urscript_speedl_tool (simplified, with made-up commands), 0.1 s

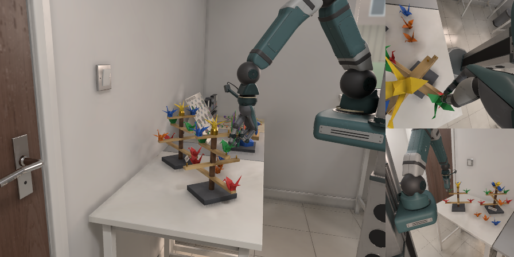R 152 277 977, -54 81 -22, 75 58 30, 0, tips 15 35 125, 17 51 125, 6 44 70. Base. Camera 506, 1 23 97, 100 -3 0

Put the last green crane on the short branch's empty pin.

speedl(in_tool([-0.004, 0.010, 0.023, 0.08, 0.06, 0.04]), a=5)
rq_move(255)
set_thumb([0.000, 0.000, 0.000])
set_index([0.000, 0.000, 0.000])
set_middle([0.000, 0.000, 0.000])
set_base([0.000, 0.000, 0.00])
